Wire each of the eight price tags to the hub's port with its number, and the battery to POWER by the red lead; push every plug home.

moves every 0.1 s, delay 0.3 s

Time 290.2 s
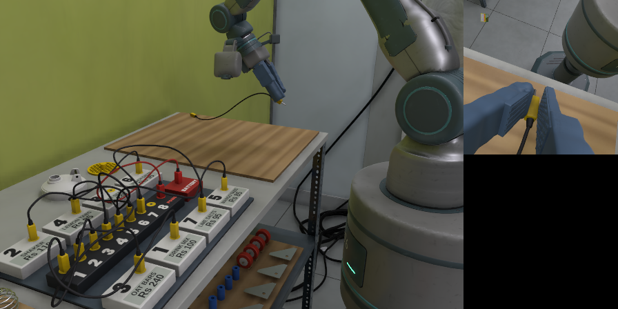C521 R532568525551583479461501408010e555466479

R465498454507505513500
R465499454507504514500
R465498454507504514500
R465498454507504514500
R465498455507504514500
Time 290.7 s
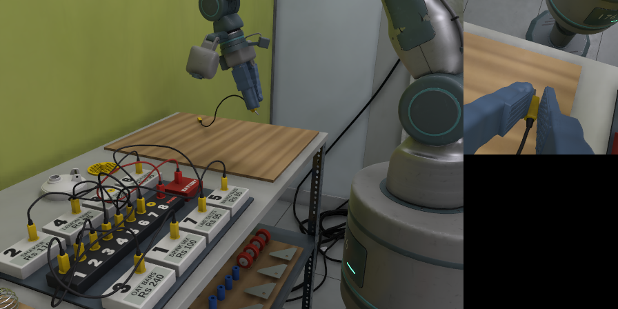C521 R513568501529595489455504411010e560457461

R465498455507504514500
R465497454507504514500
R465497454507503513500
R464497454507503513500
R464498454507503514500
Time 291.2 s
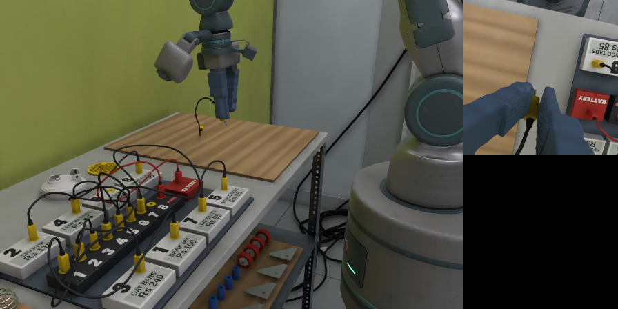C521 R492567475503600503447504415010e566452447

R465498454507503514500
R466498455507503514500
R466502455506503513500
R466508456506503512500
R470520461505503510500
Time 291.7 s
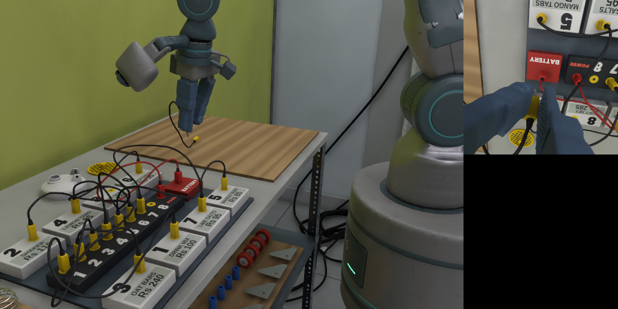C521 R475567454482597517442503419010e566451437

R476531468504502508500
R486535481502501505500
R494532492501500503500
R499519499
R501507500
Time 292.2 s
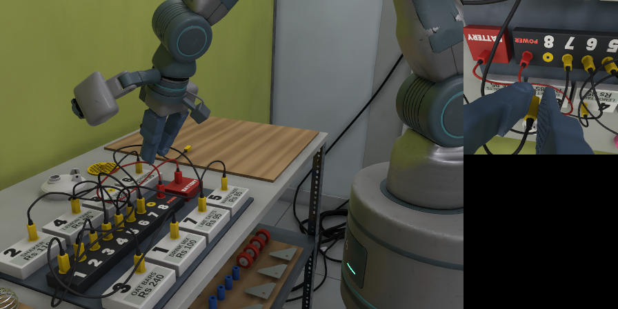C521 R461578436469591526437501422010e553457429

hold
hold
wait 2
R501498501
R500498502
hold
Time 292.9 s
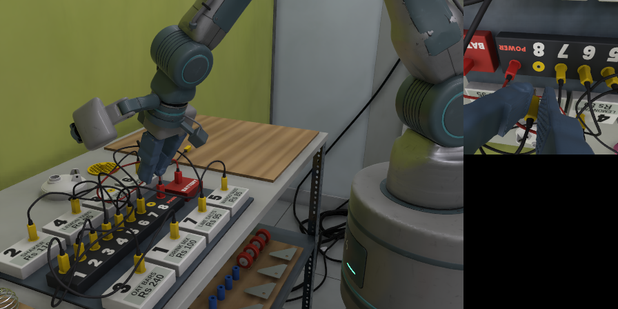C521 R461584435468591526438500422010e549458428

hold
hold
R503511500499500503500
R505523500498500505500
R505523500498500504500
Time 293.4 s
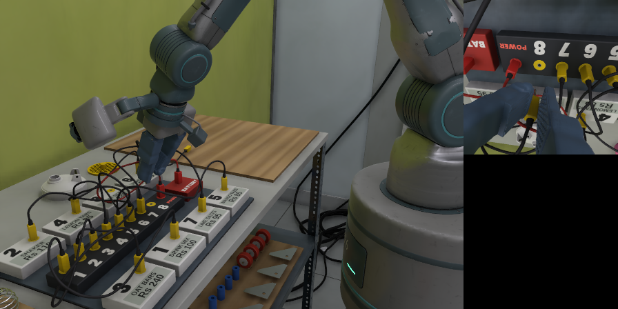C521 R461583436468591526438500422010e549458428

R504515499
R503510500
R502508500
R501507500
R502507500
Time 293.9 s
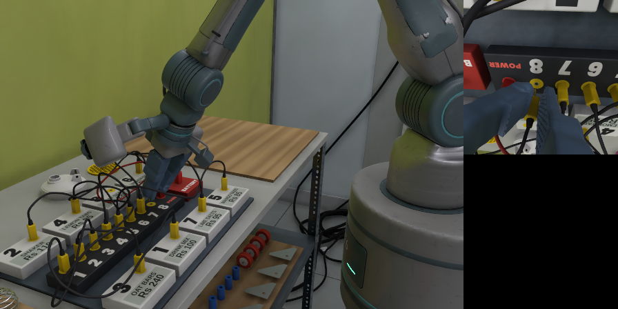C521 R462593435463590524438496422010e545461427

R502508500
hold
hold
R501505501
R501502501
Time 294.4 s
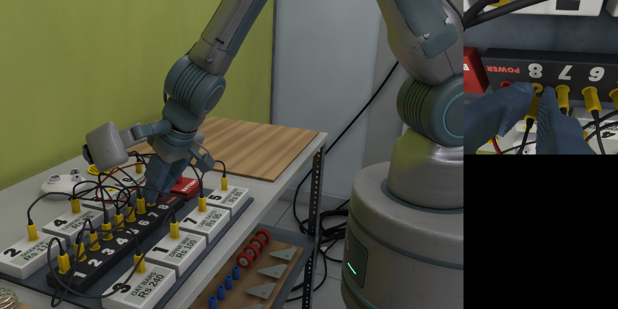C521 R462594435462589525438496422010e544462427

R501497501
R501492501
R501491500
hold
hold
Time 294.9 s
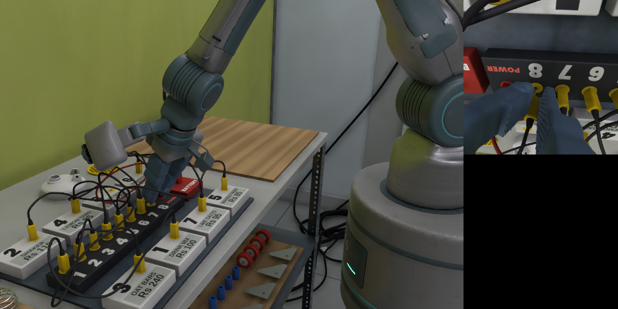C521 R462593435463590524438496422010e545461427

hold
R501500500
R502501500
R502503500
R502505500
R501507500
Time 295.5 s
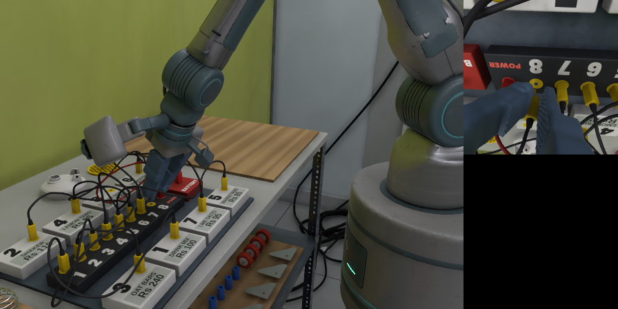C521 R462592435463590524438496422010e545461427

R501506500
R501504501
R501502501
hold
hold
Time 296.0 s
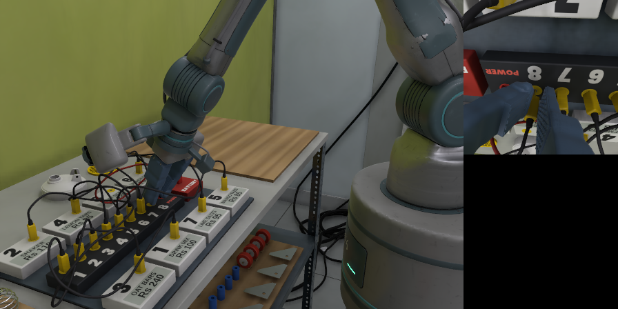C521 R462595435463590524438496422010e544462427

R501505501
R501508501
R501509501499500498500
R501509501497500497500
R501509501494500493500
R502509501492499489500
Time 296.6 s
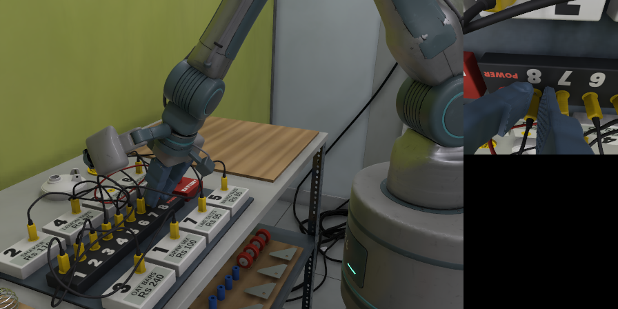C521 R462596435463590525438496422010e542462427

R502510501490499487500
R502511500489499487500
R502512500
R501512501498500499500
R501512501
